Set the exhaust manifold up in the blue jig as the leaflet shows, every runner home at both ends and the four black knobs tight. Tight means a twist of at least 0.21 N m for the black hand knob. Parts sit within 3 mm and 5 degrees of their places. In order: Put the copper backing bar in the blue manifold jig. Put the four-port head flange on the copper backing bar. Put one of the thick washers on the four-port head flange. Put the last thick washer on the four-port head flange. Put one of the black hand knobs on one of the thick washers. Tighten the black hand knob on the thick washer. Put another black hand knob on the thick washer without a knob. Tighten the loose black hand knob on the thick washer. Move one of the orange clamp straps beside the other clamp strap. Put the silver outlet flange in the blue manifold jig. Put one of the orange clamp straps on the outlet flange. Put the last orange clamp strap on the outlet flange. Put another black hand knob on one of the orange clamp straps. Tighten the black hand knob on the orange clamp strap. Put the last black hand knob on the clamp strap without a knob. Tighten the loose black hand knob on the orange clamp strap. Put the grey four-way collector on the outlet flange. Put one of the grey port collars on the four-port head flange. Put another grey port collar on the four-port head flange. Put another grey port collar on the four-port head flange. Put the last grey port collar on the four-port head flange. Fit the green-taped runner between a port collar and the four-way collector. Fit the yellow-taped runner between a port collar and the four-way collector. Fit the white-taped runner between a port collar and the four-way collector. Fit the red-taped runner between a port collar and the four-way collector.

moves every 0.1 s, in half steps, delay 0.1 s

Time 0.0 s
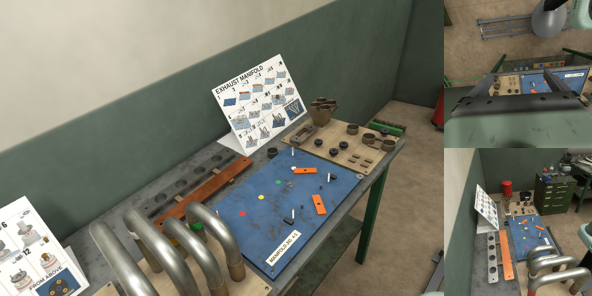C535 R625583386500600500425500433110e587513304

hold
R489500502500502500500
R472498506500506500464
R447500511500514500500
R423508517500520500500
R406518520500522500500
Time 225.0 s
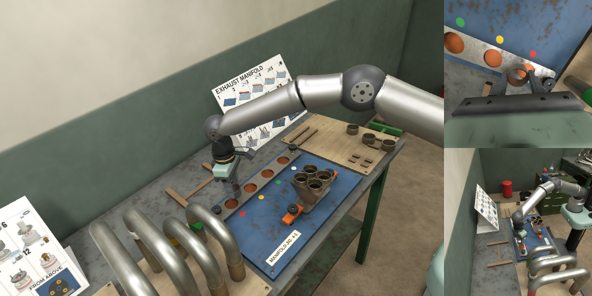C535 R486652405506600493467496406044e565567386

R495518490
R500510500
hold
hold
hold
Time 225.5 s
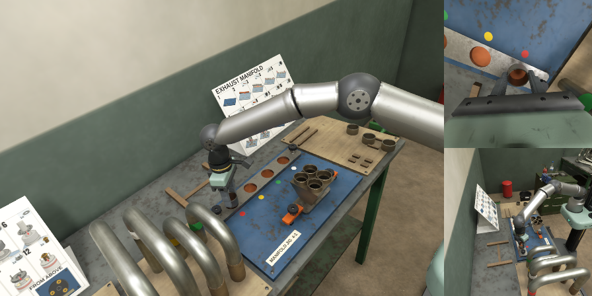C535 R484656401506600493470495405044e563570384

R499506502
R499510502498500499500
R496508502
R495502504502500501500
R498504503509500508500
R500508500514500511500
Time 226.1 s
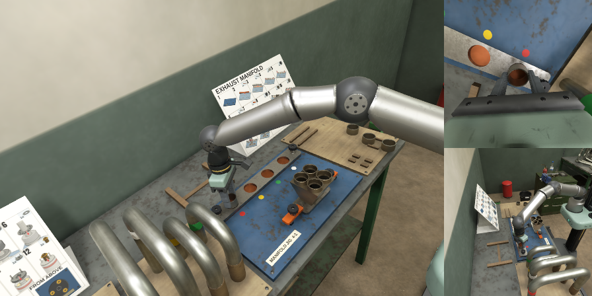C535 R483657402507600493470495405044e563572384

R502510501511500509500
R500512500
hold
R500502500
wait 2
R500504500500500500515
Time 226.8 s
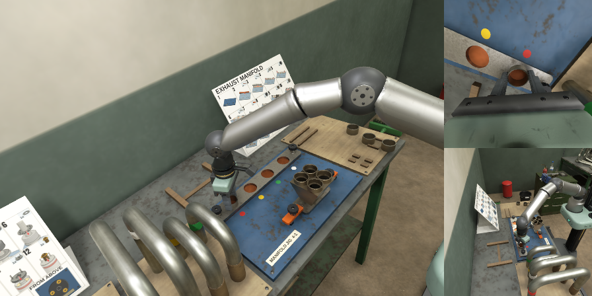C535 R483660402500600500470500404044e565566383

R500504500500500500511
hold
hold
R500490500
R500474500
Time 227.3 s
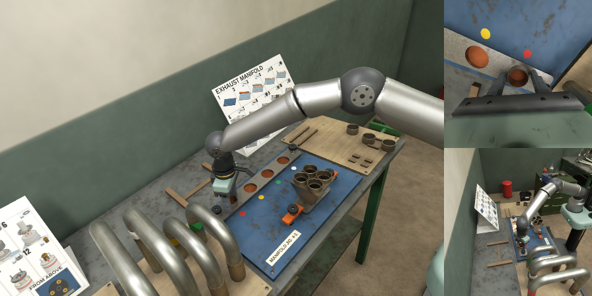C535 R483660402500600500470500405055e564567383

R515466507e518476509
R539468518e533458519
R565476532500500500503
R582480539
R592484543
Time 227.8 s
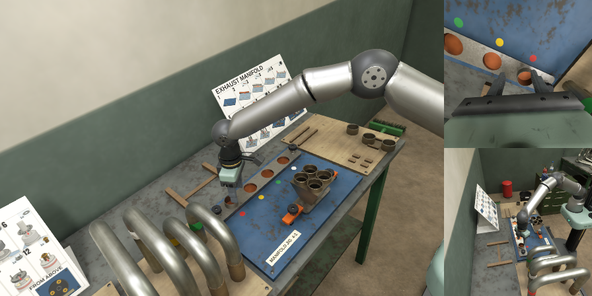C535 R491653406500600500470500404057e572557386

R594486547
R594488547
R595488545
R595488545
R594490547
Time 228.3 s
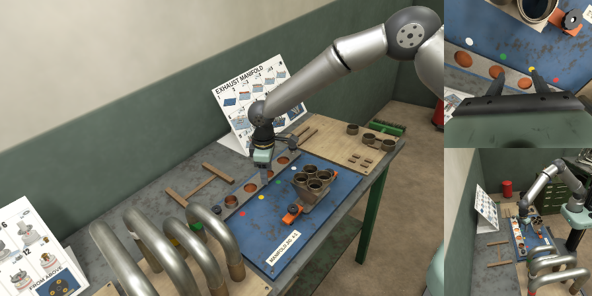C535 R517649418500600500471500404058e589542391

R594492547
R594492547
R594494547
R594494547
R594494547
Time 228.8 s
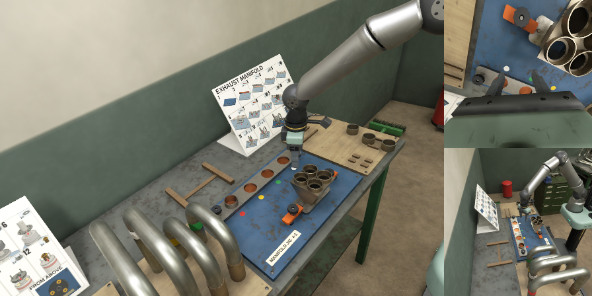C535 R543647430500600500471500404058e605533393

R595496545
R594498547
R594496547
R595498545
R594500547e550496511
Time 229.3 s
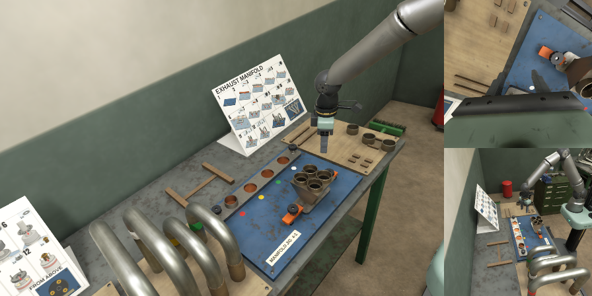C535 R570646443500600500471500404058e620529395

R594502547e549500513
R594502547e546500511
R594502547
R594506547
R590510544
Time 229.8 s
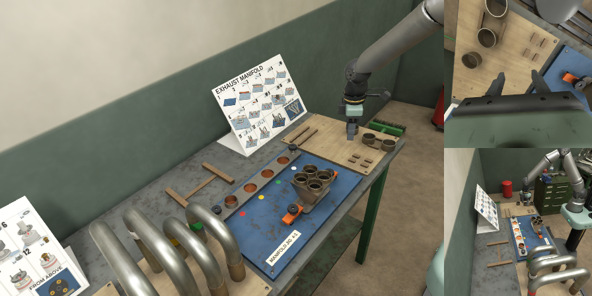C535 R596646456500600500471500404058e633528398

R585512541
R568514532
R540516519
R518512509
R507506504
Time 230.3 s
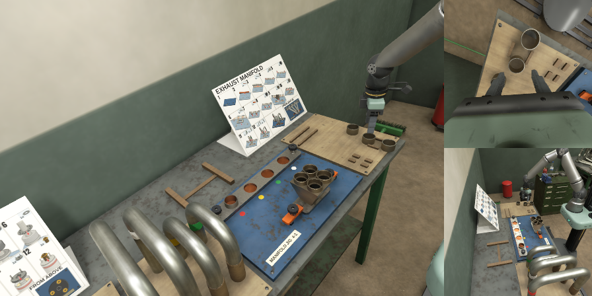C535 R616649465500600500471500404058e641531402

hold
hold
hold
R499514497
R500530496
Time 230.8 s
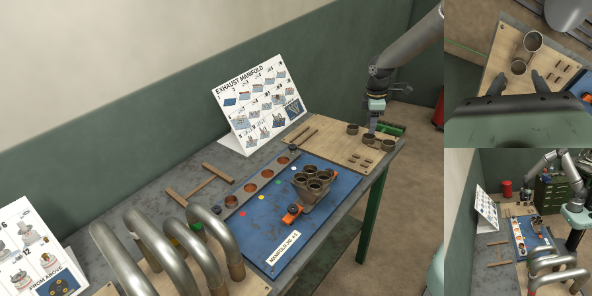C535 R617651465500600500470500404058e642532403

R501540498
R500542500
R500538500
R500532500
R500518500
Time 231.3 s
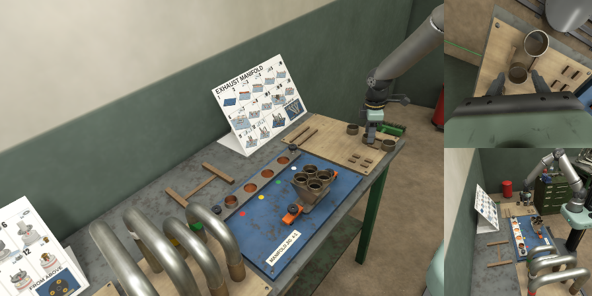C535 R617661465500600500470500404058e641536408

hold
hold
R500500500500500500460
R500500500500500500460
R500500500500500500460
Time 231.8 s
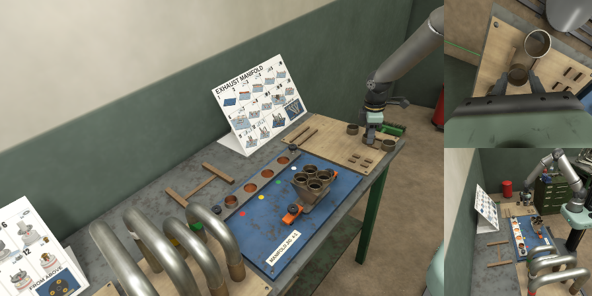C535 R617663465500600500470500404043e640537409

R500500500500500500490
R500498500500500500490
R500488500500500500490
R500478500
R500474500
R500478500
R500486500
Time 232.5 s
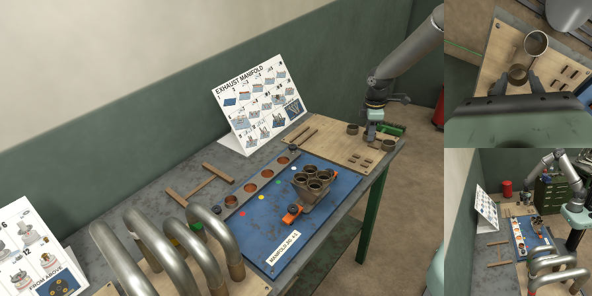C535 R617659465500600500470500404043e641535407

hold
hold
R500500500
R497498498
R485496493
R468492487
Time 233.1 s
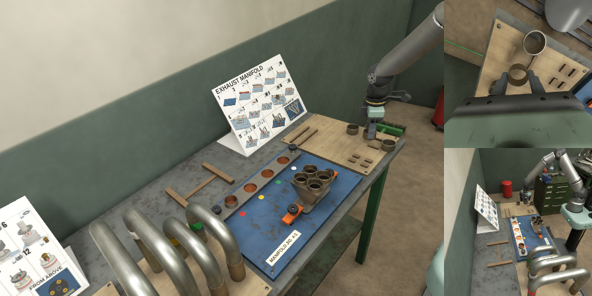C535 R617657465500600500470500404043e641534406

R443486477498500499500
R424484467
R411484461499500497500
R405486460
R402488460498500499500
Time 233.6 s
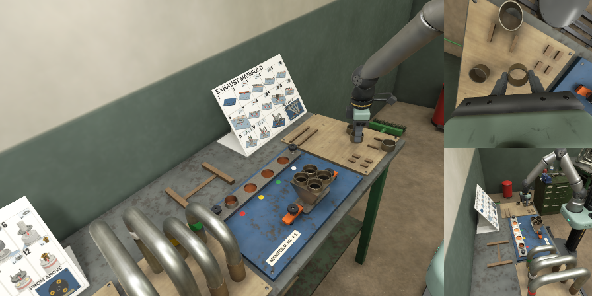C535 R600654458501600499470500404043e632532402

R403488459496500500500
R403490459
R403494459498500499500
R403494459e454512497
R403494459498500499500
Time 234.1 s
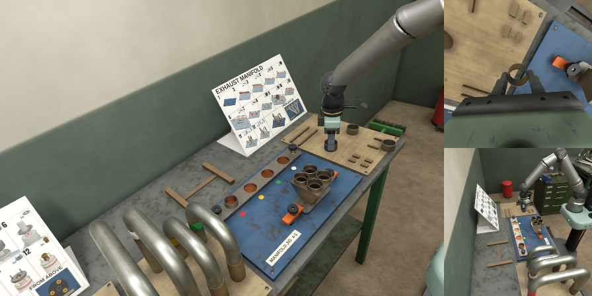C535 R573651447503600497470498405043e619533399

R405496460
R403498459498500499500
R403498459
R403500459498500499500
R403500459
